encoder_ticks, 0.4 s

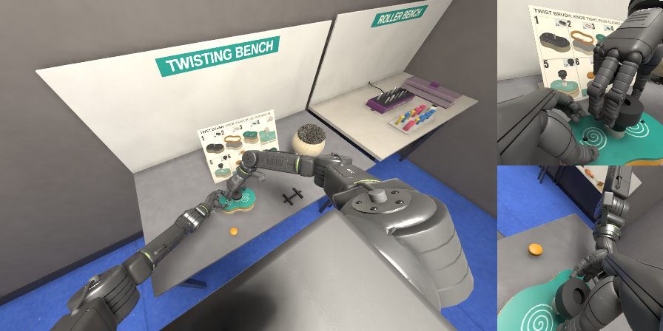R joints 38 42 -64 75 95 -58 -80, 458 -184 107, -1 0 -100, -5 100 0, 69, tips 12 -1 104, 20 80 105, 6 80 105, -8 34 55, -18 33 50. L joints 38 7 -87 53 29 1 72, 477 -131 70, -14 -69 -71, -95 29 -10, 41, tips 13 -12 105, 20 -66 106, 5 -66 105, -8 -34 55, -18 -33 50. Torso joints 927. Base. Head -31 52. Camera 119 -41 790, 52 -32 -79, -52 -85 0
2480,2522,1321,2907,3133,1392,1140,69,12,-1,104,20,80,105,6,80,105,-8,34,55,-18,33,50,2486,2124,1057,2646,2379,2061,2864,41,13,-12,105,20,-66,106,5,-66,105,-8,-34,55,-18,-33,50,927,0,0,2048,1692,2639

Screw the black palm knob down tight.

2478,2516,1322,2894,3135,1392,1131,69,12,-2,104,20,80,105,6,80,105,-8,34,55,-18,33,50,2491,2095,1028,2584,2389,2098,2877,41,13,-12,105,20,-66,106,5,-66,106,-8,-34,55,-17,-33,49,927,0,0,2048,1693,2639
